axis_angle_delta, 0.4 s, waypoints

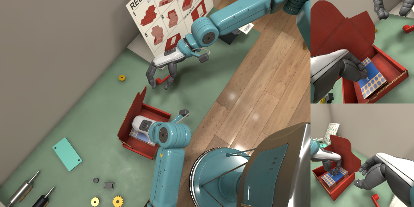R 551 -153 122, -12 61 -79, 95 29 8, 27, tips 15 26 125, 21 68 126, 4 68 126. L 538 -4 43, -3 0 -100, -100 0 3, 0, tips 14 -40 124, 21 -50 125, 4 -50 125. Base. Camera 447 112 770, 13 -29 -95, -91 -42 0

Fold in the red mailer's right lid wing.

right position: 8.2 2.0 0.5; rotation: 0.89 0.41 -0.18 17.0; thumb: 0.0 0.0 0.0; index: 0.1 0.0 0.0; middle: 0.0 0.0 0.0
left position: 0.1 0.0 -1.4; rotation: 0.51 0.64 -0.57 0.1; thumb: 0.4 -2.4 -1.0; index: -0.2 1.6 -0.7; middle: 0.1 0.7 -0.4
base: 0.0 0.0 0.0
